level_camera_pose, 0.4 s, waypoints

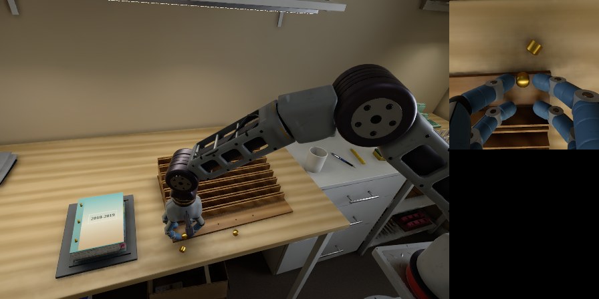R -59 631 465, -3 99 11, -95 1 -32, 19, tips 19 -18 146, 18 18 146, -18 19 146, -18 -18 146. Base. Camera 1458, 6 58 81, 100 -10 0
R485658366497599511405501468019t500500500i500500500m500500500r500500500 B500500500

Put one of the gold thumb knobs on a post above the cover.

R485659366497599511405501468026t499498500i500504501m500501501r500499501
